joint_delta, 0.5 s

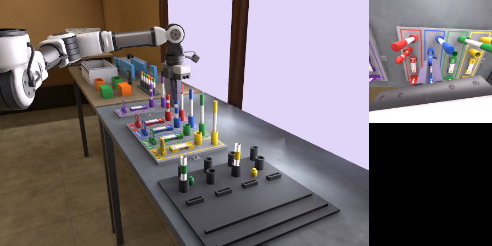R joints -56 94 85 86 86 94 148, 797 125 932, 1 -2 -100, 2 -100 2, 9. Torso joints 613. Base. Camera 147 -703 1239, 60 72 -36, 77 -64 -1

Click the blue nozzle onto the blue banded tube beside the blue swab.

R499495505503504495499514 B500500500
